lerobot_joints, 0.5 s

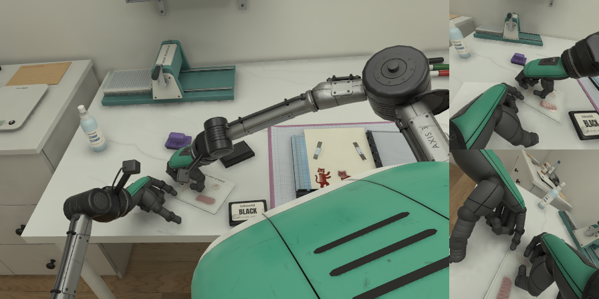R joints -46 142 51 93 78 -36 48, 675 -145 0, 1 0 -100, 96 28 1, 9, tips 18 29 106, 18 64 108, 6 43 74, -10 41 66, -22 39 59. L joints 87 18 -61 70 86 -62 28, 637 -79 24, -42 -51 -75, -87 47 17, 53, tips 15 0 124, 15 -93 126, 6 -44 74, -10 -40 66, -21 -39 60. Torso joints 86. Camera 138 121 669, 59 -43 -69, -66 -74 -10
{"right_j1.pos": -45.8, "right_j2.pos": 141.9, "right_j3.pos": 51.3, "right_j4.pos": 93.2, "right_j5.pos": 78.4, "right_j6.pos": -36.5, "right_j7.pos": 48.3, "right_grip.pos": 9, "right_thumb_x.pos": 17.8, "right_thumb_y.pos": 29.5, "right_thumb_z.pos": 106.4, "right_index_x.pos": 17.9, "right_index_y.pos": 63.6, "right_index_z.pos": 108.2, "right_middle_x.pos": 6.2, "right_middle_y.pos": 43.0, "right_middle_z.pos": 73.9, "right_ring_x.pos": -10.2, "right_ring_y.pos": 40.6, "right_ring_z.pos": 66.5, "right_little_x.pos": -21.7, "right_little_y.pos": 39.5, "right_little_z.pos": 59.4, "left_j1.pos": 86.7, "left_j2.pos": 17.7, "left_j3.pos": -61.0, "left_j4.pos": 69.7, "left_j5.pos": 85.7, "left_j6.pos": -61.6, "left_j7.pos": 27.9, "left_grip.pos": 55, "left_thumb_x.pos": 14.9, "left_thumb_y.pos": -0.3, "left_thumb_z.pos": 124.2, "left_index_x.pos": 15.4, "left_index_y.pos": -92.6, "left_index_z.pos": 125.7, "left_middle_x.pos": 6.1, "left_middle_y.pos": -43.6, "left_middle_z.pos": 74.4, "left_ring_x.pos": -9.9, "left_ring_y.pos": -40.3, "left_ring_z.pos": 65.8, "left_little_x.pos": -21.4, "left_little_y.pos": -39.1, "left_little_z.pos": 59.8, "t1.pos": 86.5}

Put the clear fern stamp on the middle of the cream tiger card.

{"right_j1.pos": -46.1, "right_j2.pos": 142.0, "right_j3.pos": 51.1, "right_j4.pos": 93.1, "right_j5.pos": 78.1, "right_j6.pos": -36.2, "right_j7.pos": 48.5, "right_grip.pos": 0, "right_thumb_x.pos": 17.8, "right_thumb_y.pos": 36.7, "right_thumb_z.pos": 103.9, "right_index_x.pos": 18.7, "right_index_y.pos": 57.5, "right_index_z.pos": 104.7, "right_middle_x.pos": 6.2, "right_middle_y.pos": 43.5, "right_middle_z.pos": 68.8, "right_ring_x.pos": -10.2, "right_ring_y.pos": 40.6, "right_ring_z.pos": 61.2, "right_little_x.pos": -20.5, "right_little_y.pos": 39.4, "right_little_z.pos": 56.1, "left_j1.pos": 86.8, "left_j2.pos": 17.3, "left_j3.pos": -61.2, "left_j4.pos": 69.0, "left_j5.pos": 85.8, "left_j6.pos": -62.0, "left_j7.pos": 27.9, "left_grip.pos": 55, "left_thumb_x.pos": 14.9, "left_thumb_y.pos": -0.3, "left_thumb_z.pos": 124.3, "left_index_x.pos": 12.7, "left_index_y.pos": -93.9, "left_index_z.pos": 125.1, "left_middle_x.pos": 6.1, "left_middle_y.pos": -43.4, "left_middle_z.pos": 74.3, "left_ring_x.pos": -9.9, "left_ring_y.pos": -40.2, "left_ring_z.pos": 65.7, "left_little_x.pos": -21.1, "left_little_y.pos": -39.2, "left_little_z.pos": 60.0, "t1.pos": 86.2}
